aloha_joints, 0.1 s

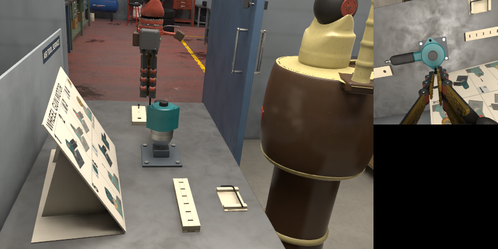R joints -24 23 29 89 0 38 16, 567 239 216, 1 0 -100, -13 99 0, 6. Torso joints 411. Base. Camera 364 1201 527, 8 -92 -39, -99 -12 8
[-0.418, 0.395, 0.511, 1.560, -0.002, 0.663, 0.285, 0.05, 0.411, 0.000, 0.000, 0.000]

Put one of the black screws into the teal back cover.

[-0.418, 0.402, 0.516, 1.558, -0.001, 0.654, 0.286, 0.00, 0.411, 0.000, 0.000, 0.000]
